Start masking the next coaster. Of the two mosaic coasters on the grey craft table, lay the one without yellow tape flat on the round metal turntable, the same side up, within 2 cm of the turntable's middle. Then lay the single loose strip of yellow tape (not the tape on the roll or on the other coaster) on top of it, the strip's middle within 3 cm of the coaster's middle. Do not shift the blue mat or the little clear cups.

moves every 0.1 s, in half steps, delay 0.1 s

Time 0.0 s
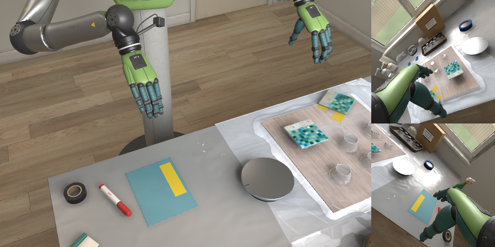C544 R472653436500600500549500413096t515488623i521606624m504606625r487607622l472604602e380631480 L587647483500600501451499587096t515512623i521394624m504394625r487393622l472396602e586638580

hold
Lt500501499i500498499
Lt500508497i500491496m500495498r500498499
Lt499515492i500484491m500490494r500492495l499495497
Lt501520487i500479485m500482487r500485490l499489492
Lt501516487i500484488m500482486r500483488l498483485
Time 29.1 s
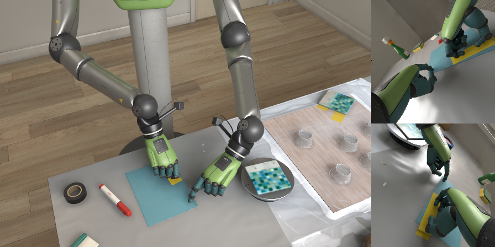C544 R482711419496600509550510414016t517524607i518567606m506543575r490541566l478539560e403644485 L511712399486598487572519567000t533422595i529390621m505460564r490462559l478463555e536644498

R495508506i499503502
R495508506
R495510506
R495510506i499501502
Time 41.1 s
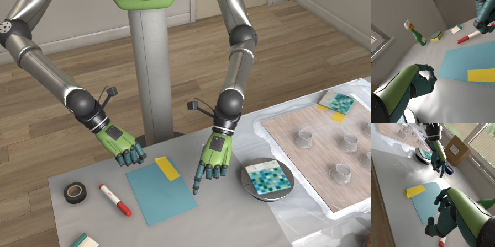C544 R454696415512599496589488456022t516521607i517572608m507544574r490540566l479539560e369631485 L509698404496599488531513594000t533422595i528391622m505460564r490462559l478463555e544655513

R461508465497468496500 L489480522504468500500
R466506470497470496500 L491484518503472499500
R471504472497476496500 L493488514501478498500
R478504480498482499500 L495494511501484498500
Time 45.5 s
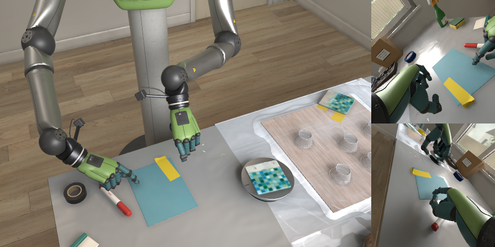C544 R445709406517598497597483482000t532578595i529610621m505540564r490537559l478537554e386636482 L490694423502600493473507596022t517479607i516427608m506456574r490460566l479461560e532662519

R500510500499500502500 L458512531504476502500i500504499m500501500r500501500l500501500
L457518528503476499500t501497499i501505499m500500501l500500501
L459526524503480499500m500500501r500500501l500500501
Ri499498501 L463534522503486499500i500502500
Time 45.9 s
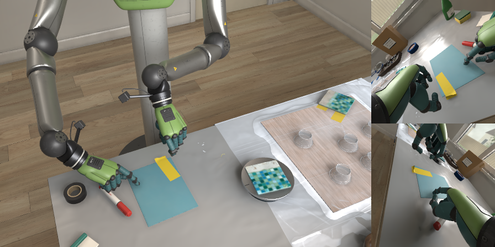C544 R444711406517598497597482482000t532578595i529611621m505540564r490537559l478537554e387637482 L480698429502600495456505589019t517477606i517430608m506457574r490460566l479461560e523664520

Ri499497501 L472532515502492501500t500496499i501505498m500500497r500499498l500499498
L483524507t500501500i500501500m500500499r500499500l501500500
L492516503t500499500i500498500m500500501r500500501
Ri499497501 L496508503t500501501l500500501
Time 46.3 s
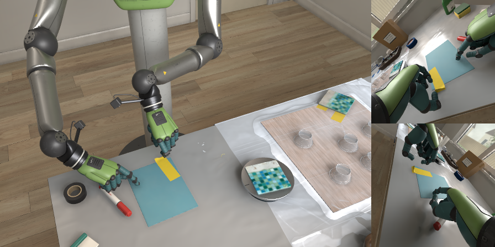C544 R445711406518598497597482482000t532578595i529611621m505540564r490537559l478537554e387637482 L475704432502600496451504587016t517476606i517433607m506457573r490459565l479461559e517666522

Lm500500501
R500504500501500503500
Ri499497501
hold
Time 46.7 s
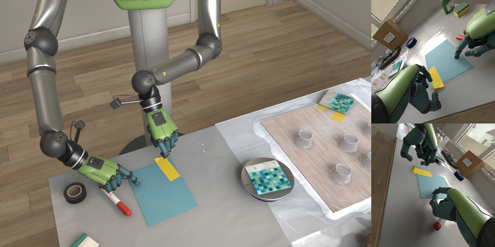C544 R445711406518598497597482482000t532578595i529611621m505540564r490537559l478537554e388637482 L475704432502600496451504587017t517476607i517430607m506457574r490460566l478461560e516666522

R500506500i499496502 L499506497
R500508500 L501516494500496500500
L501524494
L503530495501496498500
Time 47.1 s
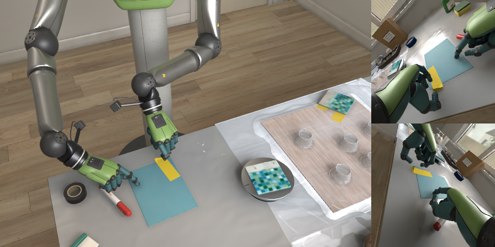C544 R445711406518598497597482482000t532578595i529610621m505540564r490537559l478537554e388637482 L475706432502600496450504586017t517476607i517430607m506457574r490460566l478461560e516666522

Ri500496501 L502530496
L501520498
L500512500
hold
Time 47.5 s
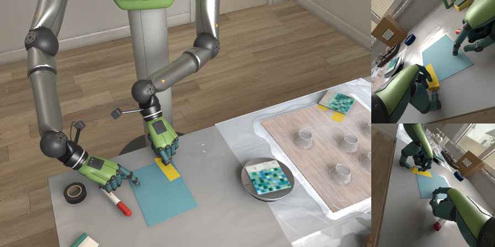C544 R445711406518598497597482482000t532578595i529610621m505540564r490537559l478537554e388637482 L475712431502600497449504586017t517476607i517430607m506457574r490460566l478461560e514666522

R497508501
Ri499496502 Lt500497500i500502501
Lt500495500i500504501
Li500505500
Li501505500
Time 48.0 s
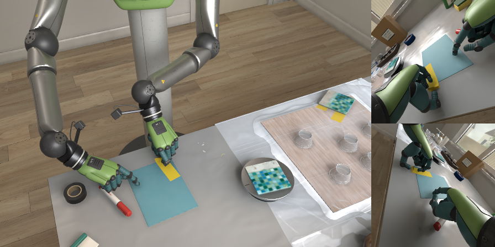C544 R445711406518598497597482482000t532578595i529610621m505540564r490537559l478537554e388637482 L475712431502600497449504586013t517473607i517433608m506457574r490460566l478461560e514666522

Li501505500
Lt501498500i501505500
Lt500498500i500505500
Lt500497500i500505500
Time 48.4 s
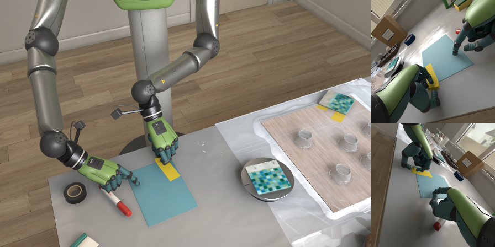C544 R445711406518598497597482482000t532578595i529610621m505540564r490537559l478537554e388637482 L475712431502600497449504586007t517470607i518439608m506457574r490460566l478461560e514666522

Lt500497500i500505500
Lt500497500i501505500
Ri499495502 Lt500497500i501506500
Lt500497499i500501499
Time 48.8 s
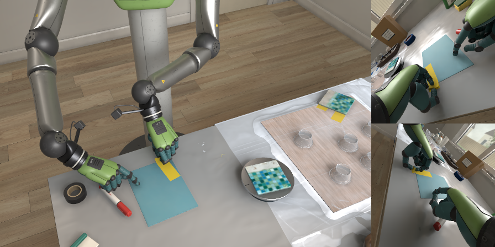C544 R445711406518598497597482482000t532578595i529610621m505540564r490537559l478537554e388637482 L475712431502600497449504586002t517466607i518442609m506457574r490460566l478461560e514666522

Lt500497499
Lt500497500
Lt500497500
Ri499495501 Lt500497500
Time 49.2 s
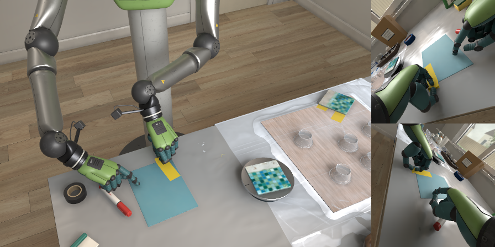C544 R445711406518598497597481482000t532578595i529610621m505540564r490537559l478537554e388637482 L475712431502600497449504586000t517463607i519443607m506457574r490460566l478461560e514666522

Lt500496500
Lt500496500
Lt500496500
Ri499494502 Lt500496500
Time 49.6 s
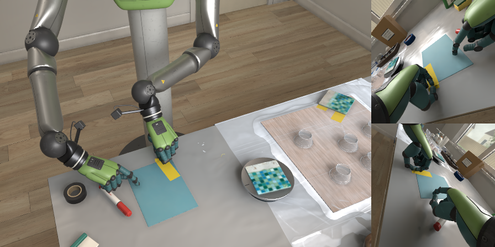C544 R445711406518598497597482482000t532578595i529610621m505540564r490537559l478537554e388637482 L475712431502600497449504586000t517458607i519443607m506457574r490460566l478461560e514666522

Lt500496500
Lt500495499
Lt501496497i501504498m500500499r500500499
Lt502489492i502512494m500500497r500500497l501500498
Ri499493503 Lt504483486i504517489
Lt504482486i504517488m500500497r500500497l501500497
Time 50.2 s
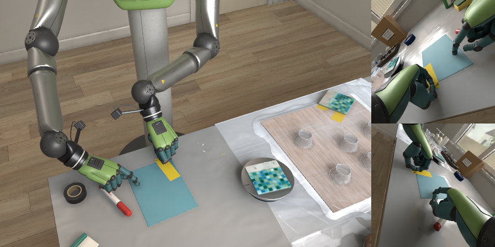C544 R445711406518598497597482482000t532578595i529610621m505540564r490537559l478537554e388637482 L475712431502600497449504586000t518455606i519445607m506457572r490460565l479461559e514666522

Ri499494503 Lm500500497r500500497
Lm500500497r500500497l501500497
Lm500500497r500500497
Ri500495501 L501498498m500500497r500500497l500500498
Ri500496501 L501494498m500500497l500500498
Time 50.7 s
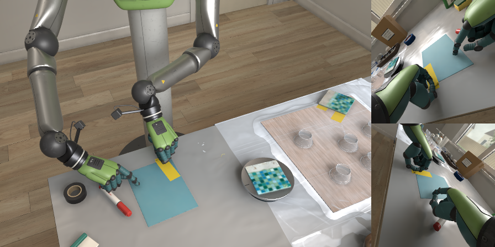C544 R445711406518598497597481482000t532578595i529609622m505540564r490537559l478537554e388637482 L475712431502600497449504586000t518454606i519445607m507456568r490460561l479461555e514666522

Ri499495501 L501492498m500500497r500499497l500500498
L500494500m500500497l500499498
L500494500i504517489m500499498
L501494498r499499499l500499499
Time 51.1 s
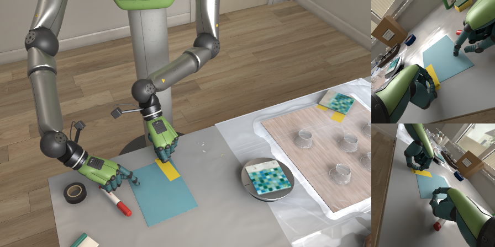C544 R445711406518598497597482482000t532578595i529610621m505540564r490537559l478537554e388637482 L475711431502600497449504586000t518454606i519445607m507456564r491459557l479460552e514666522

L501492498t503482486m500499499r499499499l500499499
L501492498r500499499l500499499
L501494498t502486489i503514491m500499498r500499498l500499498
L501494498t502491493i502509495m500499497r500499498
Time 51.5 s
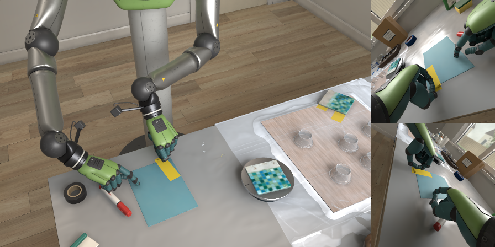C544 R445711406518598497597482482000t532578595i529610621m505540564r490537559l478537554e388637482 L475709431502600497449504586000t518455606i519445607m507455563r490458556l478459551e514666522

Ri499495502 Lt501496496i501504497r500499498l500499498
Lt500501499i500499500m500499498r500499498
Lt499502499m500501502r500499501l500500501
Lm500501505r500500504l501501503
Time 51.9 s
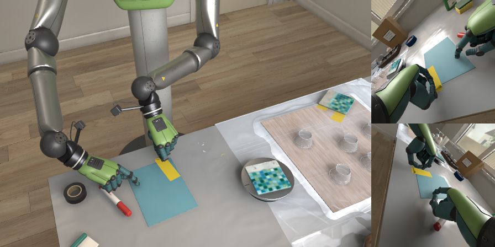C544 R445711406518598497597482482000t532578595i529610621m505540564r490537559l478537554e388637482 L475708431502600497449504586000t518456605i520445607m507454560r490457554l478457549e514666522

Lm500501505r500501503l501501502
Ri500495503 L496500500495500497500t500503500i500498500m500501505r500502503l500501501
L492498503489500495500t500509501i499493501m500501507r500502506l501502505
L490498502487500494500t500513502i498491501m500501508l501502507e503502504
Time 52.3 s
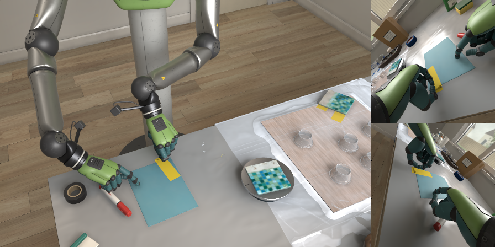C544 R445711406518598497597482482000t532578595i529610621m505540564r490537559l478537554e388637482 L475708430503600495449506586000t517458605i519444607m507455565r490458557l478459551e514666522

Ri499493502 L493500501488500492500
Ri499492502 L496502500t500505500m500500504r500500502l500500504
L497506501498500499500i499500500r500500502l500500502
Ri499495501 L500510500i500501500
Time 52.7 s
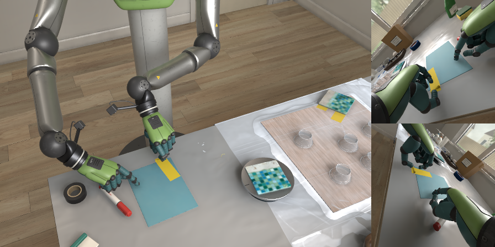C544 R445711406518598497597481482000t532578595i529609622m505540564r490537559l478537554e388637482 L474708431508599487449515585010t517470607i518435608m507457573r490460563l479461558e514666523

Ri499496501 L500514500r500500502
L500516500
Ri499496501 L500514500
L500508500
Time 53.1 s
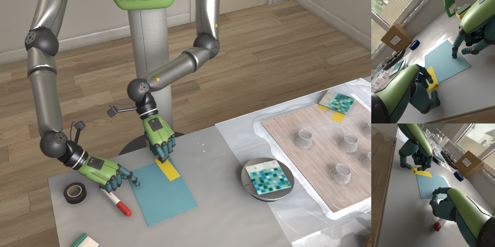C544 R445711406518598497597481482000t532578595i529610621m505540564r490537559l478537554e388637482 L474710431508599487449515585009t517471606i518436608m507457575r490460565l479461560e514666523

Lt500499500
hold
hold
Ri499495502 L501502498505500503500
L501502498508500506500t500498500i500502500
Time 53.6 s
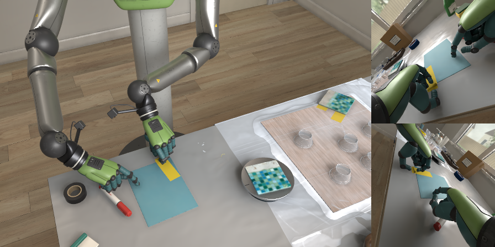C544 R445711406518598497597482482000t532578595i529610621m505540564r490537559l478537554e388637482 L474711431508599487449515585009t518470606i518436608m507457575r490460566l479461560e514666523

Lt500496500i500505500
L500500500502500501500t500496500
Li501505500
Ri500495503 Lt500498500i501505500
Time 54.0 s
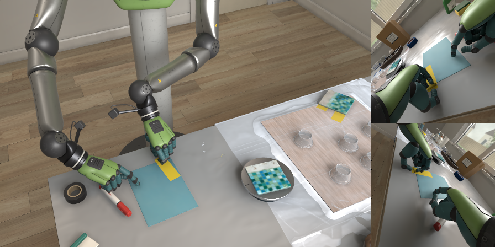C544 R445711406518598497597482482000t532578595i529610621m505540564r490537559l478537554e388637482 L474712431505599491449510585003t518467606i518440608m507457575r490460566l479461560e514666523

Li501505500
Lt500498500i500505500
Ri499493502 Lt500497500i500505499
Ri499492502 Lt500497500i501505499
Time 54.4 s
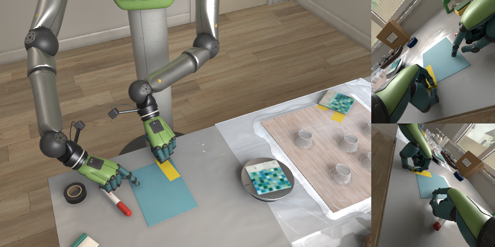C544 R445711406518598497597481482000t532578595i529610622m505540564r490537559l478537554e388637482 L474712431505599491449510585000t518464606i519445608m507456575r490460566l479461560e514666523

Ri499493502 Lt500497500i501505499
Ri499496501 Lt500496500
L498502499t500496500i500504499
Lt500495500
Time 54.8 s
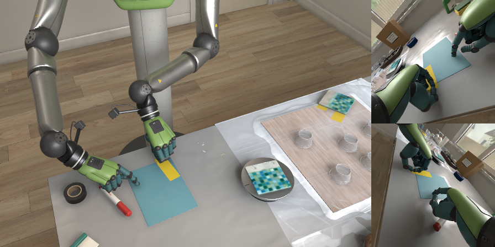C544 R445711406518598497597481482000t532578595i529609622m505540564r490537559l478537554e388637482 L474712431505599491449510585000t517461607i519449608m507456575r490460566l479461560e514666523

L501502498t500497499i500501499
L501504498t502492494i502508494m500500498r500500499l500500499
Lt503484489i504515488m500500497r500500497l500500497
L500502500t504479484i505520484m500500497
Lt504479485m500500497r500500497l501500497
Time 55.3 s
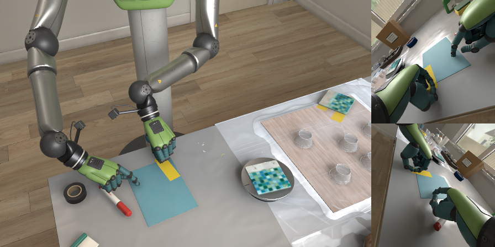C544 R445711406518598497597482482000t532578595i529610621m505540564r490537559l478537554e388637482 L474712431505599491449510585000t517460607i519450607m507456572r491460564l479461558e514666523

Lm500500497r500500497l501499498
L501496498m500500497l501499498
L501492498m500500497r499500497l500500498
L501492498m500500497l500500498
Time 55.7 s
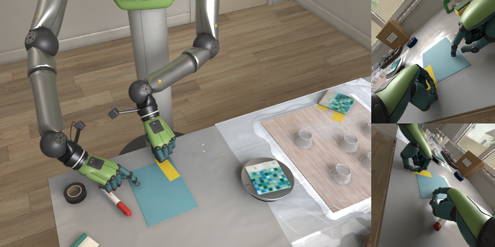C544 R445711406518598497597482482000t532578595i529610621m505540564r490537559l478537554e388637482 L474712431505599491449510585000t517460607i519451607m507456569r491460560l479460555e514666523

L501490498m500500497r500499497l500500498
Ri500495502 L502490496m500500497l500499498
L502490496m500500497r500499498l500499498
L501490498m500499498r499499499
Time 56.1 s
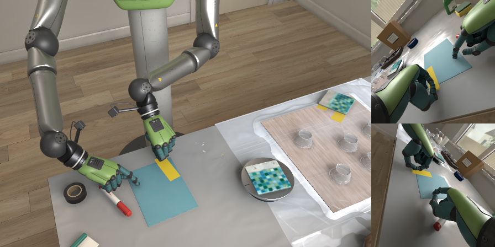C544 R445711406518598497597482482000t532578595i529610621m505540564r490537559l478537554e388637482 L474709430505599491449510585000t517459606i519451607m507456565r490459557l479459552e514666522

L500492500t502487492i502510492r499498499
Lm499500501r500499500l500500501
L501500498t503486491i503511491r500500501
Lm500499498r500499498l500499499
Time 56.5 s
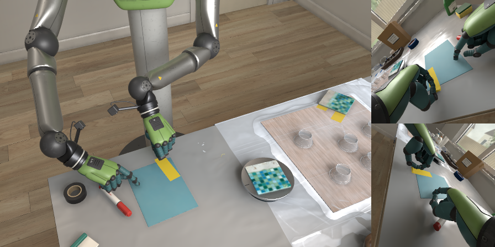C544 R445711406518598497597481482000t532578595i529610621m505540564r490537559l478537554e388637482 L474708430505599491449510585000t517459606i520450607m506456564r490458557l478459552e514666522

Lt502490493i502508494m500499497l500499498
Lt501494496i501504497
Lt501499498i501499499m500499497r500499498l500499498
L501500498502500501500t501500499i501499500m500499500r500499499l500500499
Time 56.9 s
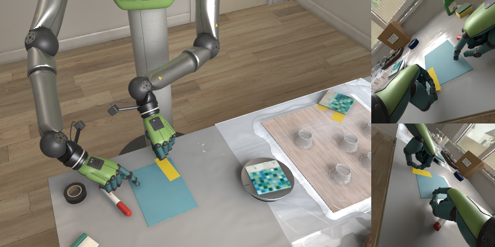C544 R445711406518598497597481482000t532578595i529610621m505540564r490537559l478537554e388637482 L474708430505599491449510585000t517459606i519450607m506455561r490457555l478458550e514666522

L506500492505500503500t501505500i500494501m500501503r500501502l500501501
Ri499494501 L512498486509498504500t500512502i498486502m500502509r500504505l501501504
L515496478512498508500t499515502i497482501m500502511r500503511l501503507
L517496475513498509500t499512500m500501509l501502505
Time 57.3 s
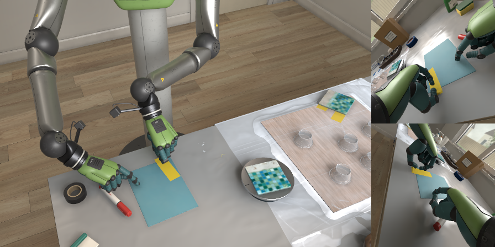C544 R445711406518598497597482482000t532578595i529610621m505540564r490537559l478537554e388637482 L476708428502600496448505585005t517468607i519439609m506456567r490459558l478459552e514665520

L519498476515498510500t500507499m500500506
Ri499495502 L517498475513498509500r500500502l500500502
L516504477511498505500t500501500m500500501e509482473
L513508482505500503500i500500499l500500502e516484477
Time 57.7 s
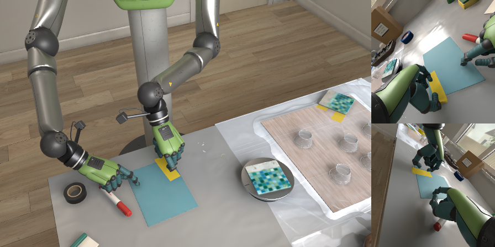C544 R445711406518598497597482482000t532578595i529610621m505540564r490537559l478537554e388637482 L479707423495600507447492584019t517477606i517429608m506456574r490460566l478460557e514661515

Ri499494503 L511514487t500499500i500501499e514490485
L504516496l501500501e511494492
L503516499t500499500l501500501
L500516500
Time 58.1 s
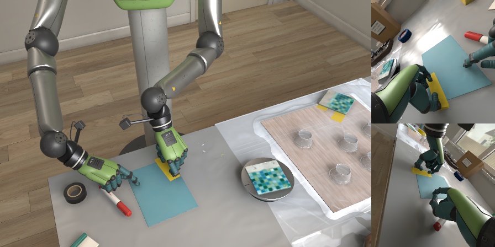C544 R445711406518598497597482482000t532578595i529610621m505540564r490537559l478537554e388637482 L481710421495600508447491584018t517476606i517430607m506457574r490460566l479460558e517659511

L497512501
L496506504
L495506506502500501500i500500501
L496506507
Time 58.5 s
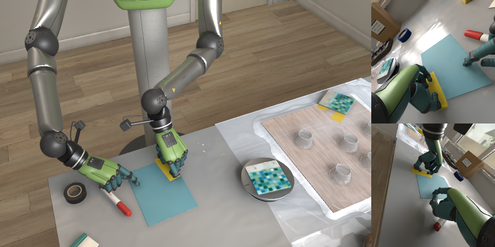C544 R445711406518598497597481482000t532578595i529610622m505540564r490537559l478537554e388637482 L481712421495600507447491584018t517476606i517429607m506457574r490460566l479460559e517659511

L496506507i500502501
L496506507
Li500503501
L496508507
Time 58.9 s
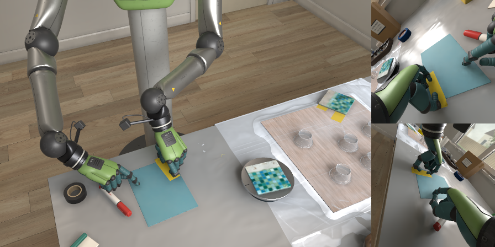C544 R445711406518598497597481482000t532578595i529610622m505540564r490537559l478537554e388637482 L480711422495600508447491584018t517476606i517429608m506457574r490460566l479460559e516659512

L496508507
Ri500495501 L496508507i500504501
L496508509
Li500504500
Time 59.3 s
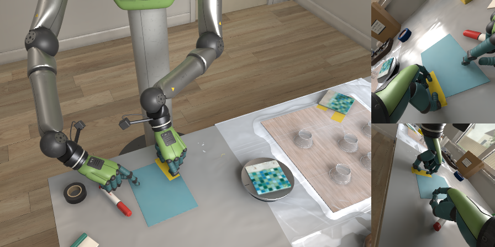C544 R445711406518598497597481482000t532578595i529610621m505540564r490537559l478537554e388637482 L480711422495600507447491584018t517476606i517429608m506457574r490460566l479460559e516660512

L496510509
Ri499494502 L496510509i501505499
L495508511
hold
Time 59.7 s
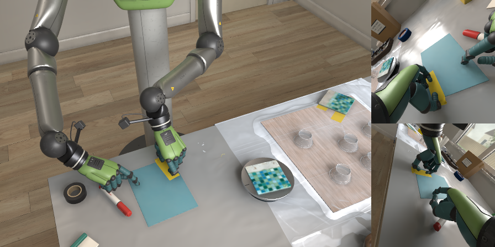C544 R445711406518598497597482482000t532578595i529610621m505540564r490537559l478537554e388637482 L480711423495600508447491584017t517476606i517431608m506457574r490460566l479460559e516660512

L496508507
L496508507i500502500
hold
Ri499493503 L496508507
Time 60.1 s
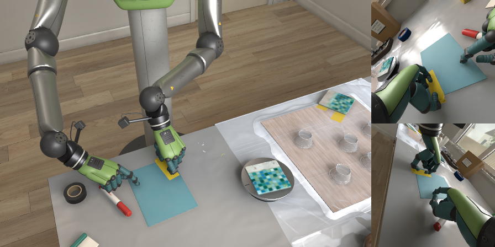C544 R445711406518598497597482482000t532578595i529610621m505540564r490537559l478537554e388637482 L479711424495600508447491584017t517476606i517432608m506457574r490460566l479460559e516660513

L496508507i500502500
Ri499494503 Li500501500
hold
hold
Ri499496501 L499498502
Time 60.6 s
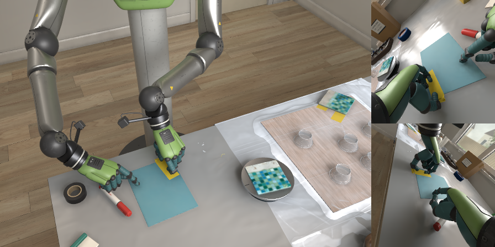C544 R445711406518598497597481482000t532578595i529609622m505540564r490537559l478537554e388637482 L479711424495600508447491584017t517476606i517431607m506457574r490460566l479460559e516660513

Ri499494502 L503492495
Ri499496501 L512492479
Ri499495502 L520498470i500499500
L516510477
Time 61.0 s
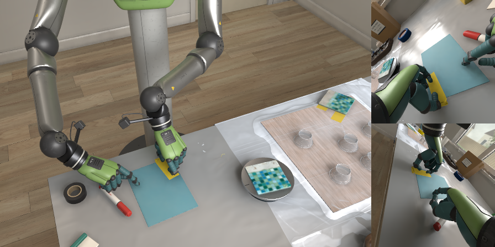C544 R445711406518598497597481482000t532578595i529610622m505540564r490537559l478537554e388637482 L481710422495600508447490584016t517476606i517432608m506457574r490460566l479460559e516659512

L505516489
Ri500495501 L500512500i500499500
L496508504
hold
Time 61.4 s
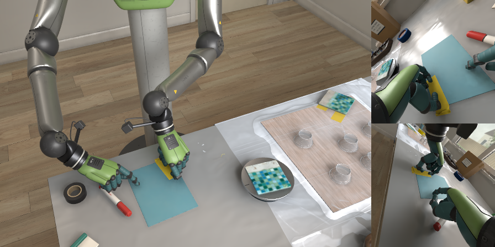C544 R445711406518598497597481482000t532578595i529610621m505540564r490537559l478537554e388637482 L482712419495600508447491584016t517476606i517432606m506457574r490460566l479460559e516658510

L496508507i499498502
L496508509i499498502
Ri499495502
L496508507i500500502
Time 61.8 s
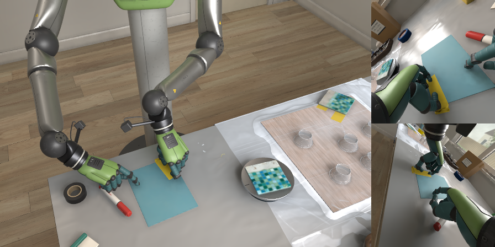C544 R445711406518598497597482482000t532578595i529610621m505540564r490537559l478537554e388637482 L482712420495600507447491584018t517476606i517429607m506457574r490460566l479460559e516659511

L496510507
L496510507
L496510509
L496510509i500501502
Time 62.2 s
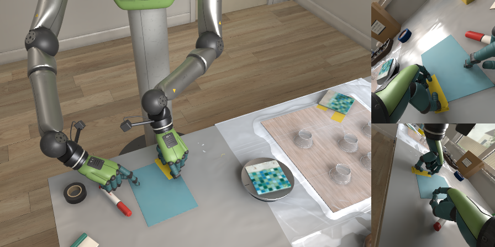C544 R445711406518598497597482482000t532578595i529610621m505540564r490537559l478537554e388637482 L481711420495600507447491584018t517476606i517429608m506457574r490460566l479460559e516659511

L496510509i500502501
L496512509i500503501
L496512509i500504501
L496512509
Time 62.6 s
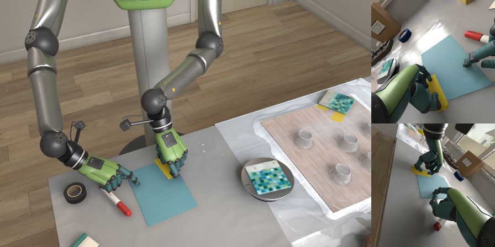C544 R445711406518598497597482482000t532578595i529610621m505540564r490537559l478537554e388637482 L481711421495600507447491584019t517476606i517428608m506457574r490460566l479460559e516659511

L495512511i500505501
Li501505500
L496512512i501505500
L496512512i501505500
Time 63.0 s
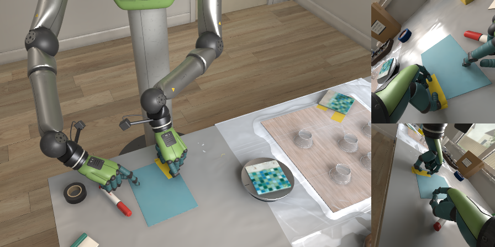C544 R445711406518598497597482482000t532578595i529610621m505540564r490537559l478537554e388637482 L481711421495600507447491584018t517476606i517429608m506457574r490460566l479460559e516659512

L495512511i501506500
hold
hold
L496500507t500498500i500503500
Ri500495503 L496488507500500500500i500503499
